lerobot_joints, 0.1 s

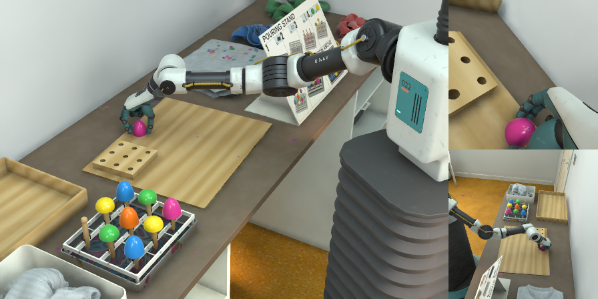R joints 26 51 52 42 -51 5, 454 -703 23, 0 0 -100, 84 -54 0, 38, tips 15 19 125, 24 72 126, 7 72 126, -10 40 66, -22 39 59. Torso joints 340. Base. Camera 921 855 1025, -36 -75 -56, -90 43 0
{"j1.pos": 25.6, "j2.pos": 51.1, "j3.pos": 52.4, "j4.pos": 42.4, "j5.pos": -50.6, "j6.pos": 5.2, "grip.pos": 40, "thumb_x.pos": 15.2, "thumb_y.pos": 18.8, "thumb_z.pos": 124.6, "index_x.pos": 24.2, "index_y.pos": 71.7, "index_z.pos": 125.9, "middle_x.pos": 6.7, "middle_y.pos": 72.3, "middle_z.pos": 125.6, "ring_x.pos": -9.8, "ring_y.pos": 40.4, "ring_z.pos": 65.8, "little_x.pos": -21.6, "little_y.pos": 39.4, "little_z.pos": 59.2, "t1.pos": 339.6, "forward.pos": 0.0, "left.pos": 0.0, "turn_left.pos": 0.0}

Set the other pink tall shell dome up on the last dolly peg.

{"j1.pos": 25.6, "j2.pos": 51.1, "j3.pos": 52.3, "j4.pos": 42.4, "j5.pos": -50.7, "j6.pos": 5.1, "grip.pos": 24, "thumb_x.pos": 15.2, "thumb_y.pos": 25.2, "thumb_z.pos": 123.6, "index_x.pos": 23.2, "index_y.pos": 68.3, "index_z.pos": 124.9, "middle_x.pos": 6.2, "middle_y.pos": 70.5, "middle_z.pos": 124.5, "ring_x.pos": -9.8, "ring_y.pos": 40.5, "ring_z.pos": 65.7, "little_x.pos": -21.1, "little_y.pos": 39.4, "little_z.pos": 58.2, "t1.pos": 339.6, "forward.pos": 0.0, "left.pos": 0.0, "turn_left.pos": 0.0}
